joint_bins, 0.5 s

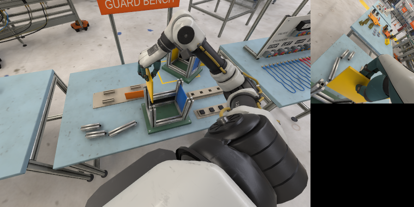R joints 23 58 131 93 -90 -23, 387 -251 396, 10 1 -100, 34 94 4, 1, tips 15 38 124, 23 54 125, 6 54 125, -10 43 57, -21 39 54. Torso joints 455. Base. Head -35 55. Camera 49 -47 766, 47 -33 -82, -57 -82 0

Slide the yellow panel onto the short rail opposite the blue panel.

120 122 126 119 129 122 0 128 128 128 128 128 128 128 128 128 128 128 128 128 128 128 128 128 128 128 128 128
